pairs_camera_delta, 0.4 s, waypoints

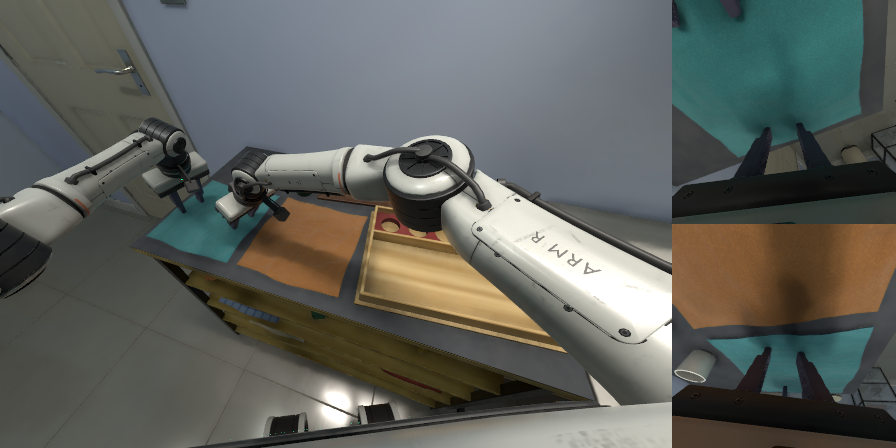R -263 -15 626, -44 31 84, -61 59 -53, 46. L -434 -62 670, -33 43 84, -60 59 -54, 46. Base. Camera 471, 0 -67 -74

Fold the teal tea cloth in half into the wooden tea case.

R: position x=+0 y=+3 z=+3 rotation rx=+0.0 ry=-0.1 rz=+0.1 grip=-2 | L: position x=+0 y=+2 z=+2 rotation rx=+0.0 ry=+0.4 rz=-0.3 grip=-3 | base forward=+0 left=+0 turn_left=+0.0
